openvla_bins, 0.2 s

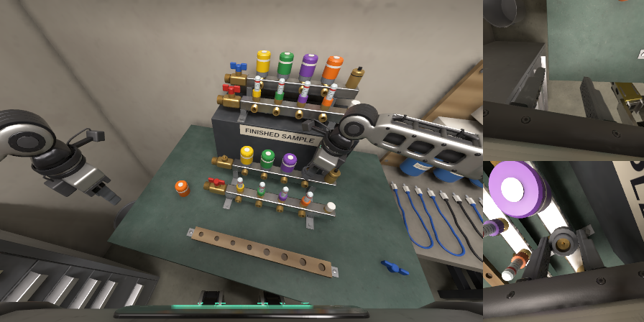R 216 32 516, -16 55 82, 53 -65 54, 38. L -352 89 420, 0 64 77, 91 32 -27, 51. Base. Head 0 50. Camera 1332, 0 -64 -77

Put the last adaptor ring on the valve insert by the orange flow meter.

128 128 128 128 179 189 0 128 128 128 128 128 128 118 128 128 128 128 128
